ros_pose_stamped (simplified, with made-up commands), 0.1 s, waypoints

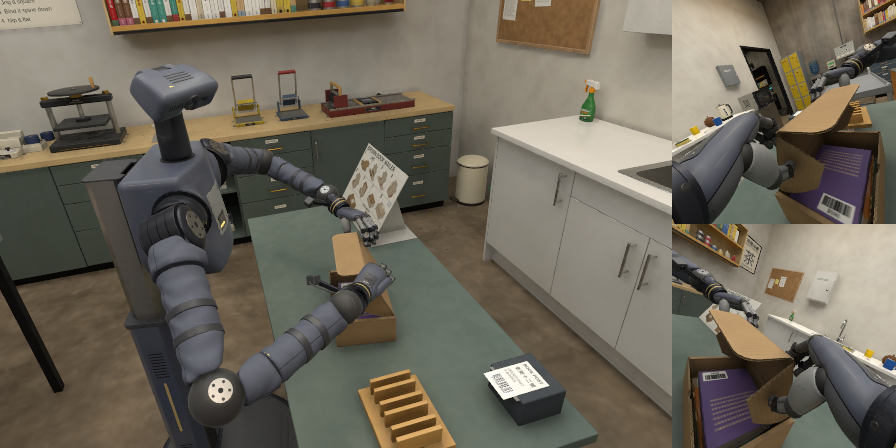R 486 -106 982, 15 62 -77, 62 55 56, 47, tips 14 14 124, 20 76 126, 4 76 125, -12 72 122, -27 74 109. L 491 102 981, 13 -62 -77, -60 57 -56, 31, tips 14 -29 122, 20 -77 125, 4 -74 124, -13 -80 122, -27 -82 109. Base. Camera 347 -1027 1664, 6 88 -47, 99 -10 -6
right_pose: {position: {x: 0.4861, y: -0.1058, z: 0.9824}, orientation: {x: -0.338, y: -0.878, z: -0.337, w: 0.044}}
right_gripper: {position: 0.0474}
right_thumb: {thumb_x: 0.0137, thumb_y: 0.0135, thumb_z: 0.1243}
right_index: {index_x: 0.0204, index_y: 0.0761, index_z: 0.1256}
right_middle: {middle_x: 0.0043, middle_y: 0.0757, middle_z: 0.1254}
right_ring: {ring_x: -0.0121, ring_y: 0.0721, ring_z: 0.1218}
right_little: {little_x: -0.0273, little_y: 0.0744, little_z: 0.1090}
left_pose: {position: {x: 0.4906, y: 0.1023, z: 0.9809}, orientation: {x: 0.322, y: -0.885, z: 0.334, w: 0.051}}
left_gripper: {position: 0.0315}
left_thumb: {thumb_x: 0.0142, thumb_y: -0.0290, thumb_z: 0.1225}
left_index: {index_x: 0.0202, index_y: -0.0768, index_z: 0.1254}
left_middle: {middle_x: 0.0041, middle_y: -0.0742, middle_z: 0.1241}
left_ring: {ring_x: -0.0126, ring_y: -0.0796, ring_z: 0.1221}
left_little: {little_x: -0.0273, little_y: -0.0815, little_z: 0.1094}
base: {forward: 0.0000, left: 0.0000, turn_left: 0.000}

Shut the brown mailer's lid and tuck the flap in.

right_pose: {position: {x: 0.4568, y: -0.1057, z: 0.9553}, orientation: {x: -0.253, y: -0.897, z: -0.357, w: -0.063}}
right_gripper: {position: 0.0270}
right_thumb: {thumb_x: 0.0155, thumb_y: 0.0207, thumb_z: 0.1233}
right_index: {index_x: 0.0204, index_y: 0.0696, index_z: 0.1243}
right_middle: {middle_x: 0.0042, middle_y: 0.0737, middle_z: 0.1245}
right_ring: {ring_x: -0.0121, ring_y: 0.0693, ring_z: 0.1218}
right_little: {little_x: -0.0273, little_y: 0.0715, little_z: 0.1090}
left_pose: {position: {x: 0.4619, y: 0.1018, z: 0.9539}, orientation: {x: 0.237, y: -0.902, z: 0.357, w: -0.055}}
left_gripper: {position: 0.0303}
left_thumb: {thumb_x: 0.0151, thumb_y: -0.0304, thumb_z: 0.1229}
left_index: {index_x: 0.0203, index_y: -0.0761, index_z: 0.1254}
left_middle: {middle_x: 0.0041, middle_y: -0.0729, middle_z: 0.1241}
left_ring: {ring_x: -0.0126, ring_y: -0.0759, ring_z: 0.1221}
left_little: {little_x: -0.0273, little_y: -0.0778, little_z: 0.1092}
base: {forward: 0.0001, left: 0.0000, turn_left: 0.001}
